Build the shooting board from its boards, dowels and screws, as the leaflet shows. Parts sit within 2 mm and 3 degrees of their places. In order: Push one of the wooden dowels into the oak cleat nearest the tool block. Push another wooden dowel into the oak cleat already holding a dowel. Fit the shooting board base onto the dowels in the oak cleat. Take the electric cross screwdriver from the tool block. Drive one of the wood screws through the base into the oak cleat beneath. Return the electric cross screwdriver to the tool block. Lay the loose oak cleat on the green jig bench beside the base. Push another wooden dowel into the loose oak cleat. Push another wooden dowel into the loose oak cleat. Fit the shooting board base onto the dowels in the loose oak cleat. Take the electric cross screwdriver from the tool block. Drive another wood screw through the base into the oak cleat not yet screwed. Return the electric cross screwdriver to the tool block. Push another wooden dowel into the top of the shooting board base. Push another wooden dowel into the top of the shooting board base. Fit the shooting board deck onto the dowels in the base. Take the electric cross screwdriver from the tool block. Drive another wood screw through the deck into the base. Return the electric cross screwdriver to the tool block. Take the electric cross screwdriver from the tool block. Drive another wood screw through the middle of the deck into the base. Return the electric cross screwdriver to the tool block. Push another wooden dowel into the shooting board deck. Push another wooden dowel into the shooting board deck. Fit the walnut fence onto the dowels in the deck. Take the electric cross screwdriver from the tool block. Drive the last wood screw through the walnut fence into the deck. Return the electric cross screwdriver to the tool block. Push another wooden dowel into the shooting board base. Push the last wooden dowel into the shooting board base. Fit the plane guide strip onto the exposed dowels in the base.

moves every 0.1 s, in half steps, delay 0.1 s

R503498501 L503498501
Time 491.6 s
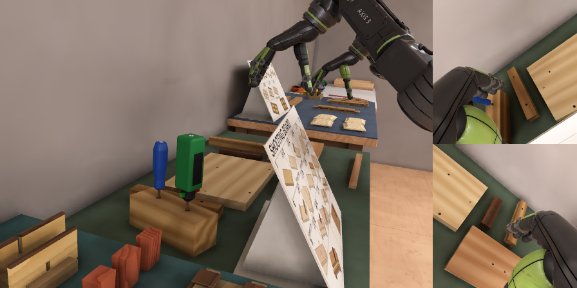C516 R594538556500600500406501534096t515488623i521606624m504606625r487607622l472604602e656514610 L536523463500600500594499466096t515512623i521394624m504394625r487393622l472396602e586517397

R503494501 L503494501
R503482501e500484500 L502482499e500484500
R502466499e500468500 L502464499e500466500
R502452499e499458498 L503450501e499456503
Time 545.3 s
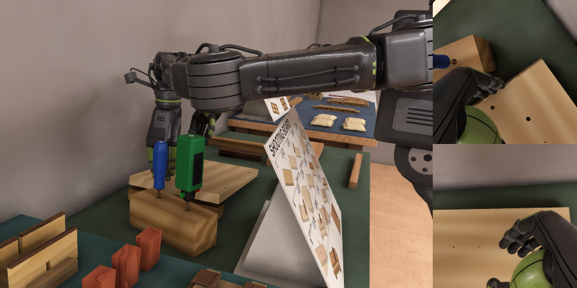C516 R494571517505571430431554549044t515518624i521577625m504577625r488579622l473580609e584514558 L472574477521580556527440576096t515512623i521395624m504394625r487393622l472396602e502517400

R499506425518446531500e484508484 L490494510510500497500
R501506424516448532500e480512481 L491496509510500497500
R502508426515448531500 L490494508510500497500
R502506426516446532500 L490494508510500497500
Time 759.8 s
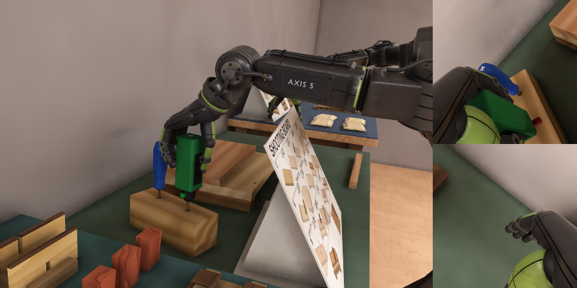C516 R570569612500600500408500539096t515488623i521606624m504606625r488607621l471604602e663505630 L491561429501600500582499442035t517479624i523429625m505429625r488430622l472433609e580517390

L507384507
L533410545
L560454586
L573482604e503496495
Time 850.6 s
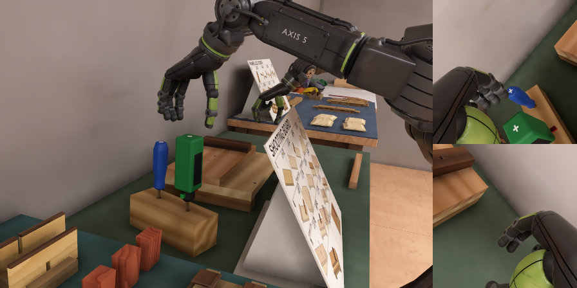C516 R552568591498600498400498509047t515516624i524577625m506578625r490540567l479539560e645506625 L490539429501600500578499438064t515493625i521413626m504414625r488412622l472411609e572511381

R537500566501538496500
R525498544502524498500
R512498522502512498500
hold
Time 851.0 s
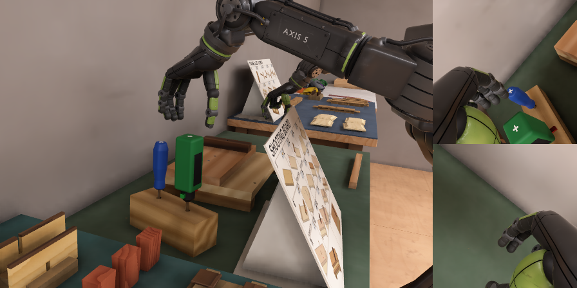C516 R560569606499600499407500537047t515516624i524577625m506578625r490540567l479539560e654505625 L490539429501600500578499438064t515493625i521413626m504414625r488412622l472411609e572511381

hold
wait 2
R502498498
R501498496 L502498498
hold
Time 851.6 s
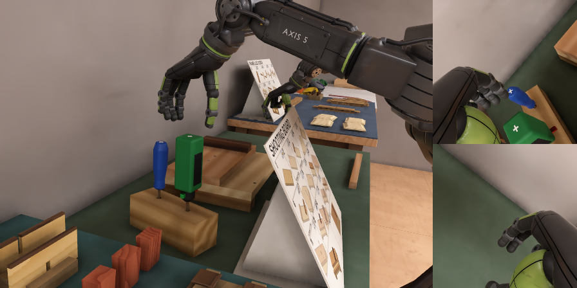C516 R560569607500600500408500539047t515516624i524577625m506578625r490540567l479539560e654505625 L490539429501600500578499438064t515493625i521413626m504414625r488412622l472411609e572511381

hold
hold
L502510500502494500500
L504522499502486500500e509502492
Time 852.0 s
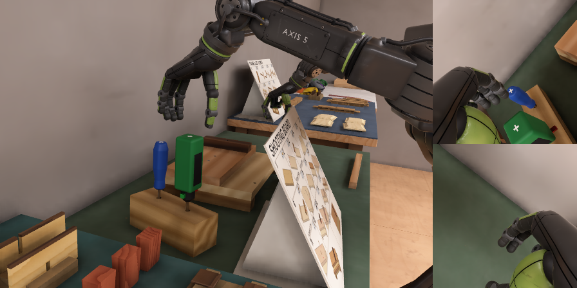C516 R560569606500600500408500539047t515516624i524577625m506578625r490540567l479539560e654505625 L490539429500600500578500438064t515493625i521413626m504414625r488412622l472411609e572511381

L504540497502482500500e512506489
L503552495502482500500
L502560498
L502558500500496500500
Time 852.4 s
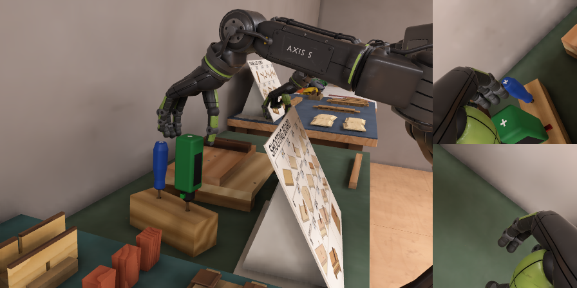C516 R560569606500600500408500539047t515516624i524577625m506578625r490540567l479539560e654505625 L490549428501600501585500448064t515493625i521413626m504414625r488412622l472411609e575513379

L502552500
L502546500t500496500i500503500m500505500r500505500l500506500
L502534500
L502522500t500496500m500505500r500505500l500505500
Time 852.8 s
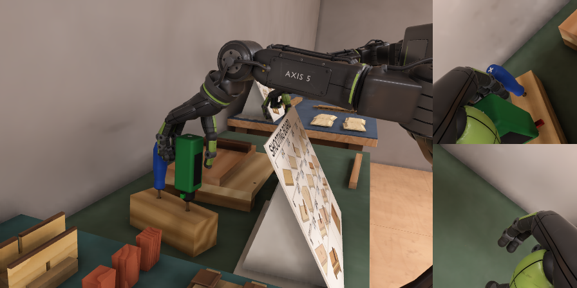C516 R560569606500600500408500539047t515516624i524577625m506578625r490540567l479539560e654505625 L490560428501600501586499449060t515491625i521415626m504416625r488415622l473415609e576517379

L504510499t500496500i500503500m500505500r500505500l500506500
Li500504500m500505500r500505500l500506500
L502498500t500497500m500505500r500505500l500505500
Lt500496500i500504500m500505500r500505500l500506500
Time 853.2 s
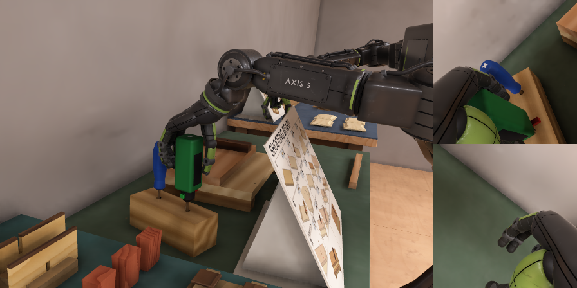C516 R560569606500600500408500539047t515516624i524577625m506578625r490540567l479539560e654505625 L491562428501600501586500449050t515486625i521419626m504423625r488422622l472423609e576518379

Lt500496500i500505500m500505500r500505500l500506500
Lt500496500i500506500m500505500r500505500l500505500
Lt500495500i500506500m500505500r500505500l500505500
Lt500495500i500507500m500500499r500506500l500505500
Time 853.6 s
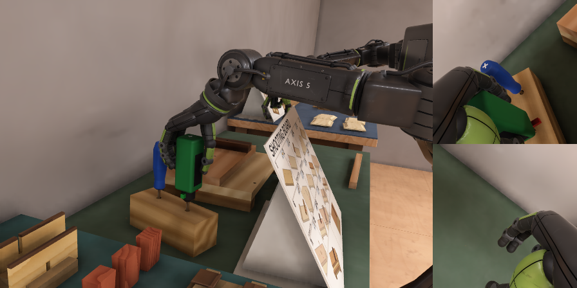C516 R560569606500600500408500539047t515516624i524577625m506578625r490540567l479539560e654505625 L490562428501600501586500449040t515482625i521426626m504428626r488428622l472430609e576518379

Lt500500499i500507499m500500499r500503500l500505500
Lt499497499i500502499m500502499r500501499l500501500
L502494500t501477495i500510497m500507499r500504499
L502476500t503458486i499519494m501511497r500505499
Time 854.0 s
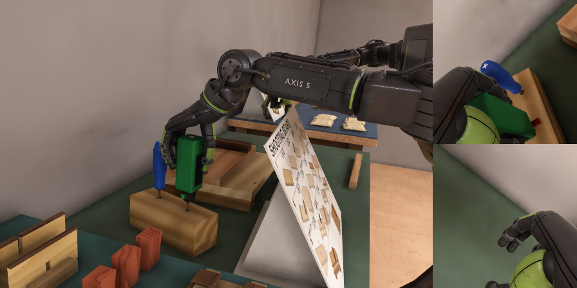C516 R560569606500600500408500539047t515516624i524577625m506578625r490540567l479539560e654505625 L490562428501600501586500449039t515483624i521429625m504429625r487430622l472433609e576518379

L502452500t506448476i499527490m501515495r501507498
L502416500t505450477r501508498
L507392505i500529490m501516495l500501500
L527410535500502502500e489468504
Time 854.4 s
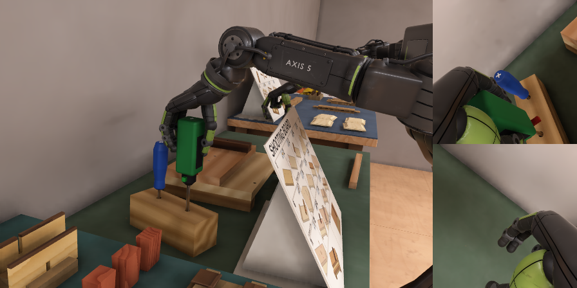C516 R560569606500600500408500539047t515516624i524577625m506578625r490540567l479539560e654505625 L490550428501600501586500449035t517479624i520429625m504429625r487430622l472433609e576515379

L549450572500504500500
L560476590500506500500
L562482598500506500500
L564482600500506500500
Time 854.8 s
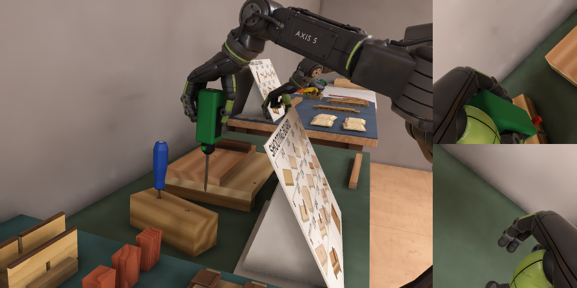C516 R560569606500600500408500539047t515516624i524577625m506578625r490540567l479539560e654505625 L500540444500600501584500446035t517479624i522429625m505429626r487430622l472434609e574511379

L566484601500506500500
L566484597500506500500e468494533
L566484599500506500500
L564484598500506500500
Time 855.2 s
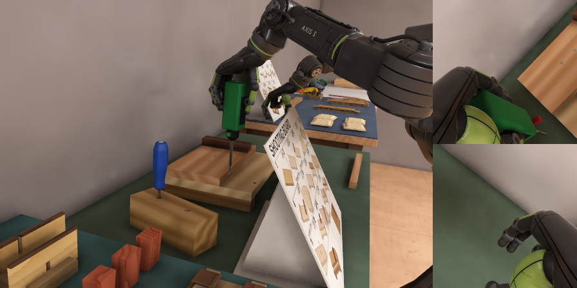C516 R560569606500600500408500539047t515516624i524577625m506578625r490540567l479539560e654505625 L513537466500600501582500443035t517479624i522429625m505429626r487430622l472434609e568511385

L566484599500508500500t502451477m500516494
L565484595500506500500
L569488593500506500500
L584500576500506500500
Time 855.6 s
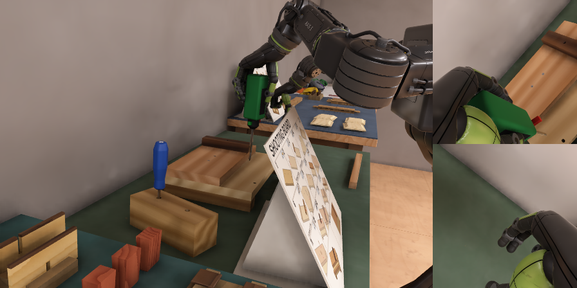C516 R560569606500600500408500539047t515516624i524577625m506578625r490540567l479539560e654506625 L529535490500600500579500439035t517479624i522429625m505429625r487430622l472434609e557510402

L599514558
L605520547500504500500e480502553
L607522547e478502565
L607522547500504500500e478506578
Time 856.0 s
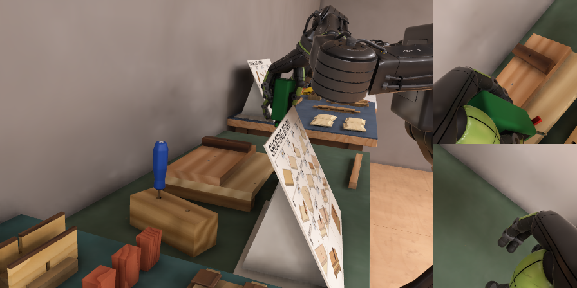C516 R560569606500600500408500539047t515516624i524577625m506578625r490540567l479539560e654505625 L550539502500600500577500436035t517479624i522429625m505429625r487430622l472434609e552511414

L605522547500504498500e481508589
L596518543500504498500e485506590
L583518537500504500500e490508583
L556520524e495510556
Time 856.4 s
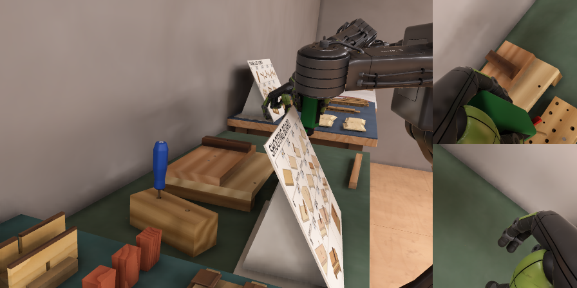C516 R560569607500600500408500539047t515516624i524577625m506578625r490540567l479539560e654505625 L569544511500600500576500435035t517479624i522429625m505429625r487430622l472434609e549512428

L531520510t502451477m500517493
L512512500
hold
hold
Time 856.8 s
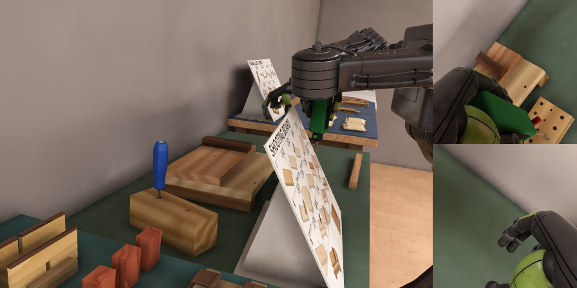C516 R560569606500600500408500539047t515516624i524577625m506578625r490540567l479539560e654505625 L575547514500600500575500434035t517479624i522429625m504429625r487430622l472434609e549515437

hold
L499502496500500498500
L495510493497500496500
L495514493
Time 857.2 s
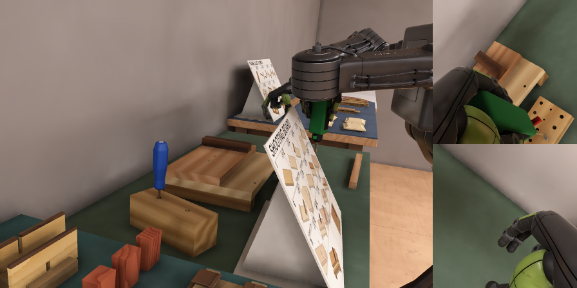C516 R560569606500600500408500539047t515516624i524577625m506578625r490540567l479539560e654505625 L574548514501600500575499434035t517479624i522429625m504429625r487430622l472434609e549515436

L497512494
L499508496
L502506498
L502506500
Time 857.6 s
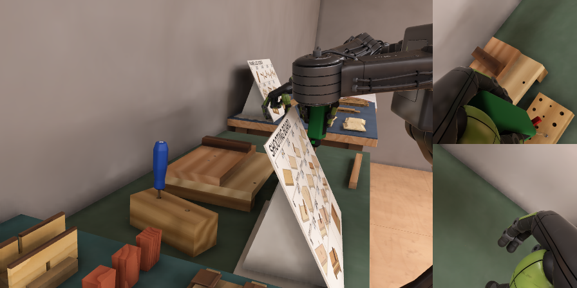C516 R560569606500600500408500539047t515516624i524577625m506578625r490540567l479539560e654505625 L573552513502600499575498434035t517479624i522429625m504429625r487430622l472434609e549517434

L502504498
L499502496
L499504496
L497504496
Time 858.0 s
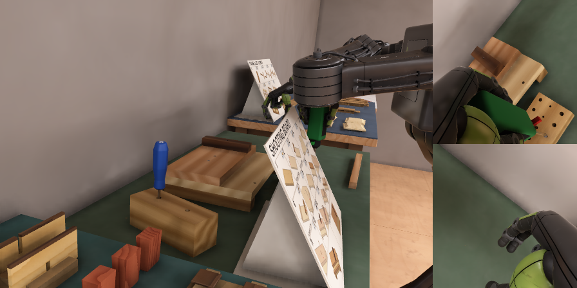C516 R560569606500600500408500539047t515516624i524577625m506578625r490540567l479539560e654505625 L573552513501600499575498434035t517479624i522429625m504429625r487430622l472434609e549518434

L497506496
L501508496
L506510497
hold
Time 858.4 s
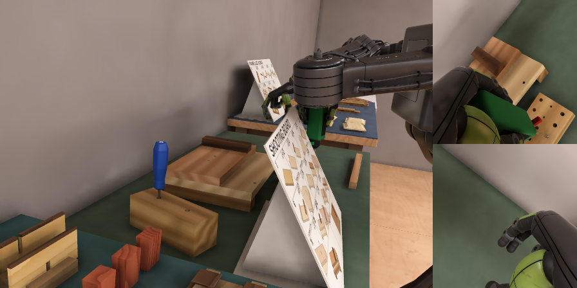C516 R560569606500600500408500539047t515516624i524577625m506578625r490540567l479539560e654505625 L573552513501600499575498434035t517479624i522429625m504429625r487430622l472434609e549518434

hold
L501500496
L501488496
L500474498
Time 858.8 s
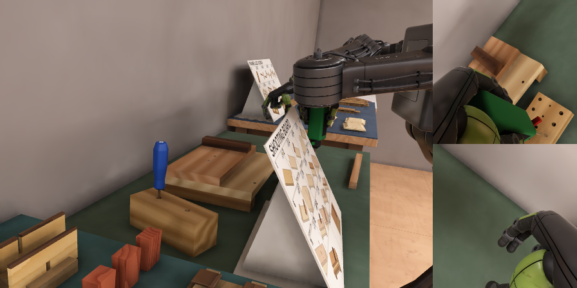C516 R560569606500600500408500539047t515516624i524577625m506578625r490540567l479539560e654505625 L573552513502600498575498434035t517479624i522429625m504429625r487430622l472434609e549518434

L502458498
L504452497t501451477i498528490r502508498
L504452497
L502458498e497462507
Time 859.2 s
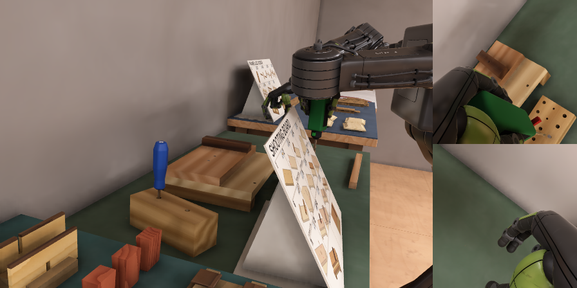C516 R560569606500600500408500539047t515516624i524577625m506578625r490540567l479539560e654505625 L573544513502600499575498434035t516479624i521429625m504429625r488430622l472434609e548514435

L500466498e496462499
L501480496e500474502
hold
hold
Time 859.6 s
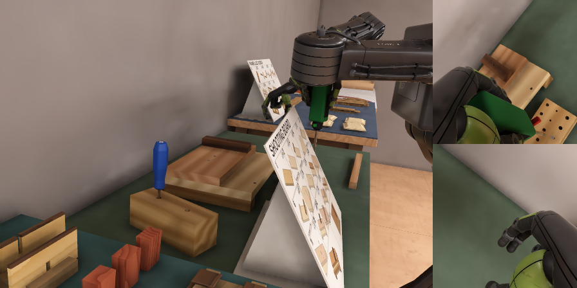C516 R560569606500600500408500539047t515516624i524577625m506578625r490540567l479539560e654505625 L573539513502600499575498434035t516479624i520429625m504429625r488430622l472434609e548507436

L502498498
hold
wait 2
L499496496
hold
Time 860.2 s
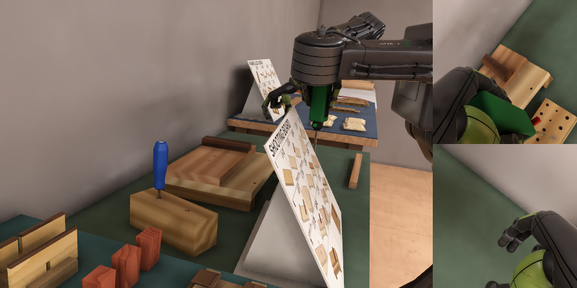C516 R560569606500600500408500539047t515516624i524577625m506578625r490540567l479539560e654505625 L573539513502600499575498434035t516479624i520429625m504429625r488430622l472434609e548507435

hold
hold
L504502497
L504508497
L504516499
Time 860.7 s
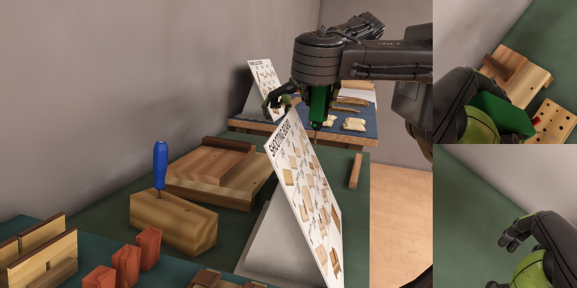C516 R560569606500600500408500539047t515516624i524577625m506578625r490540567l479539560e654505625 L573540513502600499575498434035t516479624i520429625m504429625r488430622l472434609e548508435

L504522499t501451477m501518492r500508498
L504524499498502500500
L504524497
L504524497500500500500
